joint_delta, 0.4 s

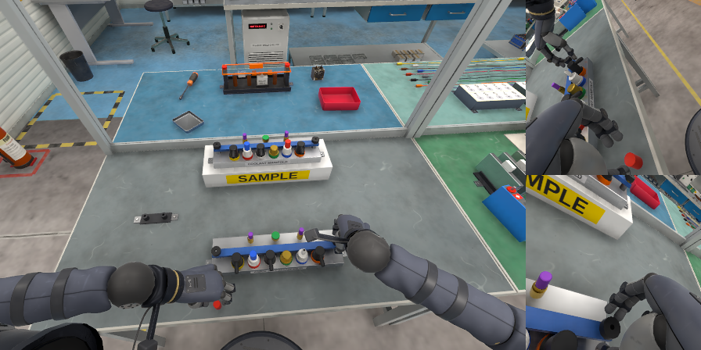R joints 23 42 -61 123 5 -83 74, 424 -154 68, 0 0 -100, 99 -12 0, 34, tips 15 22 124, 24 72 125, 6 71 125, -10 41 60, -22 40 54. L joints 7 67 -64 136 30 -36 3, 237 141 59, 1 -3 -100, -38 93 -4, 29, tips 15 -25 125, 23 -69 125, 7 -69 125, -10 -40 66, -21 -39 59. Torso joints 849. Base. Camera 125 10 694, 62 8 -78, 14 -99 0

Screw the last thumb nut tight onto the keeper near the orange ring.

R533458509444520505474499t500500500i500499500r500500504l500499504 L501499500499501499499499t500500500i500500500m500500500r500500500l499500499 B500500500
